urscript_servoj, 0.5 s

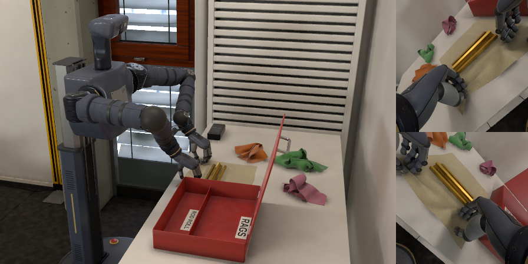R joints 94 12 -127 118 -146 65 -67, 417 13 816, -2 -1 -100, 96 29 -2, 28, tips 15 26 124, 21 70 126, 4 68 125, -12 68 122, -28 70 109. L joints 68 64 -108 134 15 -64 87, 404 205 813, 2 -1 -100, -99 11 -3, 3, tips 16 -39 122, 21 -56 123, 4 -59 124, -12 -56 121, -28 -58 109. Torso joints 680. Base. Camera 1031 -1624 1747, -31 87 -38, 94 33 0
servoj([1.6356, 0.2018, -2.2227, 2.0660, -2.5436, 1.1388, -1.1636]) # right
rq_move(180) # right
set_thumb([0.015, 0.026, 0.124]) # right
set_index([0.021, 0.070, 0.126]) # right
set_middle([0.004, 0.068, 0.125]) # right
set_ring([-0.012, 0.068, 0.122]) # right
set_little([-0.028, 0.070, 0.109]) # right
servoj([1.1879, 1.1150, -1.8787, 2.3413, 0.2562, -1.1134, 1.5225]) # left
rq_move(247) # left
set_thumb([0.016, -0.039, 0.122]) # left
set_index([0.021, -0.056, 0.123]) # left
set_middle([0.004, -0.059, 0.124]) # left
set_ring([-0.012, -0.056, 0.121]) # left
set_little([-0.028, -0.058, 0.109]) # left
set_torso([0.680])
set_base([0.000, 0.000, 0.0000])

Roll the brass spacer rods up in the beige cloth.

servoj([1.6166, 0.2219, -2.1920, 2.0692, -2.5387, 1.1566, -1.1987]) # right
rq_move(182) # right
set_index([0.021, 0.068, 0.125]) # right
set_middle([0.004, 0.068, 0.126]) # right
servoj([1.1852, 1.1156, -1.8799, 2.3393, 0.2522, -1.1102, 1.5240]) # left
rq_move(255) # left
set_thumb([0.016, -0.041, 0.122]) # left
set_index([0.021, -0.053, 0.124]) # left
set_middle([0.004, -0.055, 0.124]) # left
set_ring([-0.012, -0.053, 0.121]) # left
set_little([-0.027, -0.055, 0.109]) # left
set_base([0.000, 0.000, 0.0002])
